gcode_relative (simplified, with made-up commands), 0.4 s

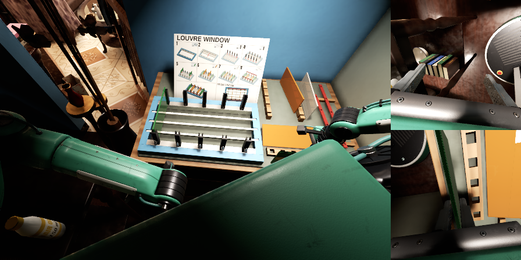R 231 -541 87, 0 1 -100, 88 -47 -1, 16. L 298 65 90, 16 46 -87, -66 -61 -44, 110. Base. Head -24 56. Camera 119 -32 712, 52 -22 -83, -40 -92 0

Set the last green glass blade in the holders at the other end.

T1 G91 G1 X-0.4 Y0.5 Z-5.0
